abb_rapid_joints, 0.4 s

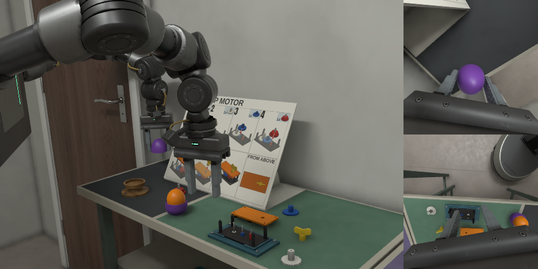R joints 111 29 -121 97 -68 15 107, 551 -250 942, 0 0 -100, -77 64 0, 49. L joints 105 49 -124 100 -66 6 -146, 509 398 872, 0 -1 -100, -97 26 0, 58. Torso joints 708. Camera 404 -1105 1271, 17 96 -23, 98 -18 -6
T_ROB_R: MoveAbsJ [110.9,28.7,-120.6,97.4,-67.7,15.4,106.9], vmax, fine, tool0;
T_ROB_R: g_MoveTo 48.7;
T_ROB_L: MoveAbsJ [105.4,49.0,-124.3,100.2,-65.8,6.0,-145.6], vmax, fine, tool0;
T_ROB_L: g_MoveTo 58.4;
Set_torso [708.2];

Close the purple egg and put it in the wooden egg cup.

T_ROB_R: MoveAbsJ [111.5,28.7,-120.5,97.4,-68.1,16.0,106.8], vmax, fine, tool0;
T_ROB_L: MoveAbsJ [110.3,44.2,-121.6,115.9,-68.3,5.7,-126.4], vmax, fine, tool0;
T_ROB_L: g_MoveTo 48.5;
Set_torso [702.1];
